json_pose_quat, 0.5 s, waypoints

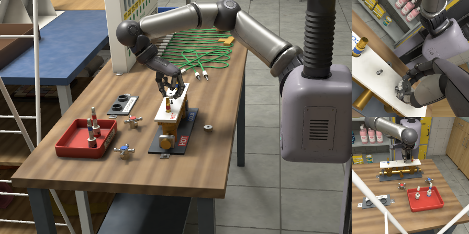R 425 -122 928, -1 1 -100, -100 9 1, 19, tips 12 23 104, 20 54 105, 5 55 106, -9 36 47. Base. Camera 168 1147 1495, 17 -88 -44, -99 -16 -6
{"arm": {"position": [0.425, -0.122, 0.928], "rotation": [0.002, 0.675, -0.738, -0.005], "gripper": 0.019, "thumb": [0.012, 0.023, 0.104], "index": [0.020, 0.054, 0.105], "middle": [0.005, 0.055, 0.106], "ring": [-0.009, 0.036, 0.047]}, "base": [0.000, 0.000, 0.000]}

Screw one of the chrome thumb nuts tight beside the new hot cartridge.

{"arm": {"position": [0.425, -0.122, 0.924], "rotation": [0.002, 0.675, -0.738, -0.003], "gripper": 0.004, "thumb": [0.014, 0.037, 0.100], "index": [0.019, 0.048, 0.104], "middle": [0.005, 0.049, 0.103], "ring": [-0.009, 0.035, 0.047]}}
